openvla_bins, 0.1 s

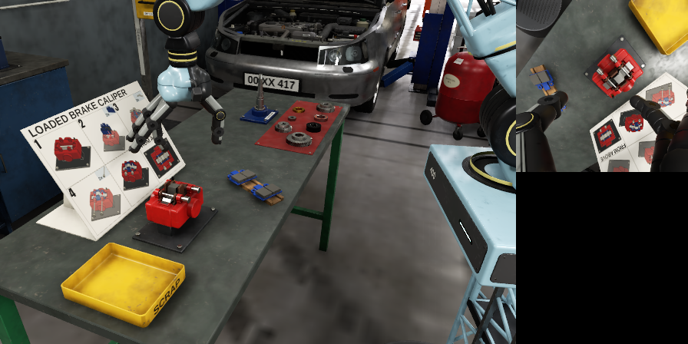R -162 -76 932, -2 87 49, -93 16 -33, 100, tips 0 -67 176, 30 124 157, 0 56 178, -30 124 157. Base. Camera 620, 2 -87 -48

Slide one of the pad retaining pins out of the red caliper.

128 131 129 128 148 139 137 128 131 129 128 128 128 128 125 128 128 128 128 128 128 128
